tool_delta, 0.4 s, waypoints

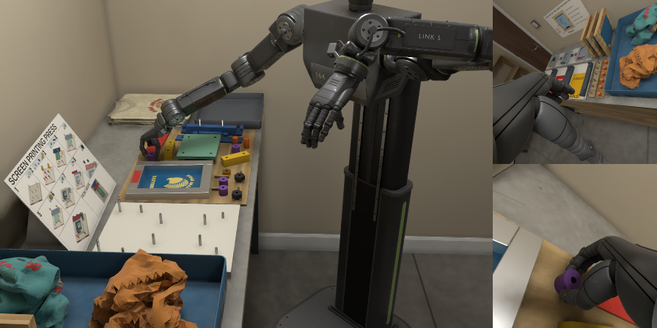R -361 932 1768, 0 100 0, -95 0 32, 22, tips 13 21 104, 20 55 105, 6 55 105, -8 33 50, -18 33 45. L 141 470 973, 0 100 0, 76 0 66, 81, tips 13 10 103, 18 -89 104, 3 -90 105, -11 -90 102, -24 -88 86. Base. Camera 962, -1 48 88, 100 2 0

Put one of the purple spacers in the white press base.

R500499491501501500485t502521494i498490497m499491496r499501498l500501499 L500500500500500500500 B500500500
